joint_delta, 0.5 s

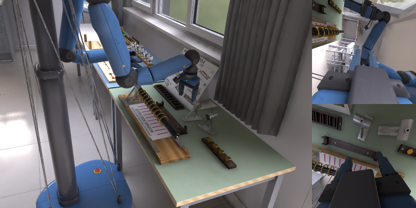R joints 1 11 97 11 -102 -24, 519 -185 184, 10 19 -98, 44 -89 -13, 70. L joints 13 -22 111 90 -91 -1, 334 44 294, 21 -98 0, 0 0 100, 22. Torso joints 763. Base. Camera -132 -1263 781, 36 81 -46, 92 -38 4

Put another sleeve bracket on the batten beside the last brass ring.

R490610305529562107500 B500500500
